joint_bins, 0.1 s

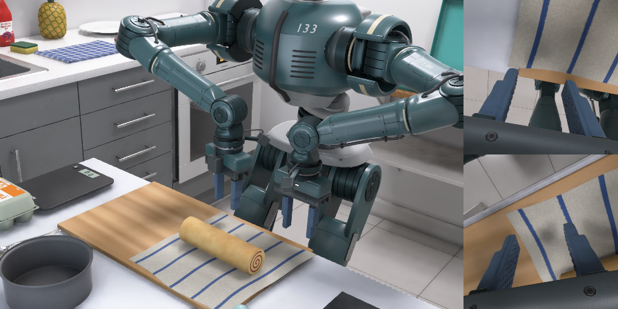R joints 93 7 -112 104 -92 68 -72, 348 33 72, 0 0 -100, 20 98 0, 50. L joints 94 57 -119 130 -105 69 -105, 327 216 65, 1 0 -100, 1 -100 0, 50. Torso joints 406. Base. Camera 1241 809 692, -70 -60 -40, -66 75 3

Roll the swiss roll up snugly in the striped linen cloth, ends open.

127 128 128 130 127 127 124 116 128 127 128 127 128 128 128 115 128 128 128 128
